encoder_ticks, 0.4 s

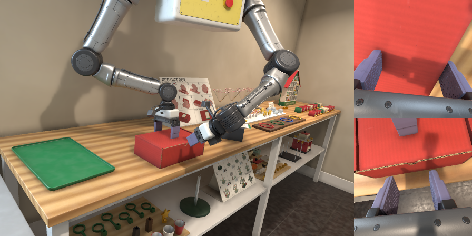R joints -45 9 -75 71 -103 -66 109, -165 42 972, 71 21 -67, 29 -96 0, 50. L joints 17 29 -115 112 8 -76 37, -4 90 946, -9 -3 -100, 95 29 -10, 92. Torso joints 759. Base. Camera -892 542 1281, 84 -47 -26, -46 -88 11
1537,2145,1194,2860,877,1297,3287,50,2238,2373,735,3328,2140,1178,2474,92,759,0,0,2048

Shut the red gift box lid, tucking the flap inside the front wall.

1554,2265,1192,2934,820,1280,3202,26,2254,2410,741,3427,2150,1121,2469,52,759,0,0,2048
